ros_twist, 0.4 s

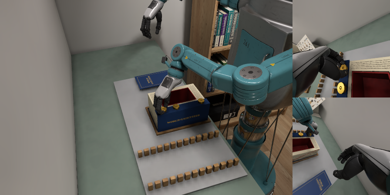R 479 -242 312, 0 0 -100, 91 41 0, 35, tips 15 22 124, 24 72 126, 6 72 125. L 533 52 128, 0 0 -100, -82 -58 0, 18, tips 16 -31 124, 23 -64 124, 6 -64 125. Base. Camera 756 698 748, -18 -75 -64, -96 28 -5

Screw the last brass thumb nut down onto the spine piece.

right_twist: {linear: {x: 0.000, y: 0.000, z: 0.000}, angular: {x: 0.00, y: 0.00, z: 0.00}}
right_gripper: {position: 0.035}
right_thumb: {thumb_x: 0.000, thumb_y: 0.000, thumb_z: 0.000}
right_index: {index_x: 0.000, index_y: 0.000, index_z: 0.000}
right_middle: {middle_x: 0.000, middle_y: 0.000, middle_z: 0.000}
left_twist: {linear: {x: 0.002, y: 0.000, z: -0.002}, angular: {x: -0.01, y: 0.00, z: -1.81}}
left_gripper: {position: 0.002}
left_thumb: {thumb_x: 0.000, thumb_y: -0.022, thumb_z: -0.008}
left_index: {index_x: -0.001, index_y: 0.008, index_z: -0.001}
left_middle: {middle_x: 0.000, middle_y: 0.009, middle_z: -0.005}
cmd_vel: {linear: {x: 0.000, y: 0.000}, angular: {z: 0.000}}
